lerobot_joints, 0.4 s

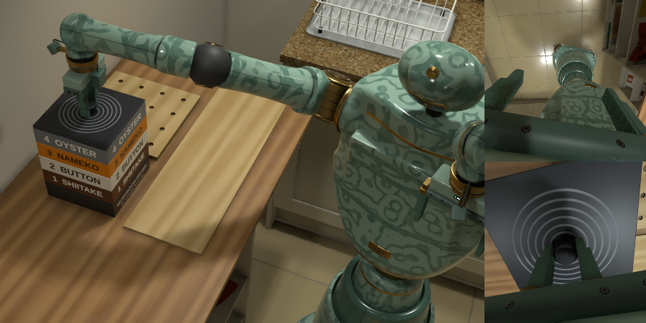R joints 129 28 103 48 -94 -108 34, 405 -679 250, 1 0 -100, -95 -32 -1, 29. L joints 138 41 -81 114 -97 136 -149, 309 162 377, 0 0 -100, 0 -100 0, 110. Torso joints 332. Base. Camera 1183 330 1327, -57 -41 -71, -62 78 5
{"right_j1.pos": 128.7, "right_j2.pos": 27.5, "right_j3.pos": 103.3, "right_j4.pos": 48.3, "right_j5.pos": -94.2, "right_j6.pos": -108.4, "right_j7.pos": 33.9, "right_grip.pos": 26, "left_j1.pos": 138.1, "left_j2.pos": 41.5, "left_j3.pos": -81.1, "left_j4.pos": 114.3, "left_j5.pos": -96.6, "left_j6.pos": 136.4, "left_j7.pos": -148.7, "left_grip.pos": 100, "t1.pos": 332.3, "forward.pos": 0.0, "left.pos": 0.0, "turn_left.pos": 0.0}

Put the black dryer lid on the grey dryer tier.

{"right_j1.pos": 128.5, "right_j2.pos": 27.6, "right_j3.pos": 103.3, "right_j4.pos": 48.3, "right_j5.pos": -94.1, "right_j6.pos": -108.3, "right_j7.pos": 33.8, "right_grip.pos": 40, "left_j1.pos": 138.1, "left_j2.pos": 41.5, "left_j3.pos": -81.1, "left_j4.pos": 114.3, "left_j5.pos": -96.6, "left_j6.pos": 136.4, "left_j7.pos": -148.7, "left_grip.pos": 100, "t1.pos": 332.4, "forward.pos": 0.0, "left.pos": -0.1, "turn_left.pos": 0.0}
